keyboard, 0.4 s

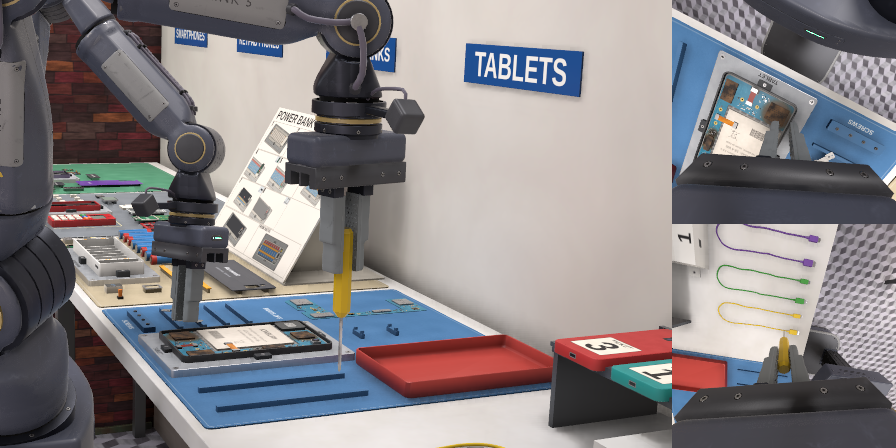R 16 226 1047, 0 100 0, -77 0 -63, 15. L -191 404 1487, -4 99 -15, -71 8 70, 14. Base. Camera 1301, 1 18 98, 100 -4 0

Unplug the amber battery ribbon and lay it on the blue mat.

R> x15 L> d27 s28 k3 q24 j2
